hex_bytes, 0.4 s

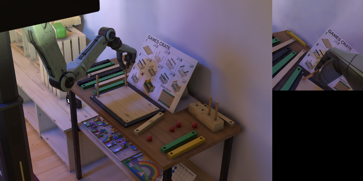R -52 1143 2131, 2 100 -1, 81 -1 58, 0, tips 19 41 148, 22 66 151, 8 54 76, -13 52 67. Base. Camera 1289, 0 52 85, 100 0 0

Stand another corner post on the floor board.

8017E3800800800800FFF8037E48087FA83780F800800800800800800800800800
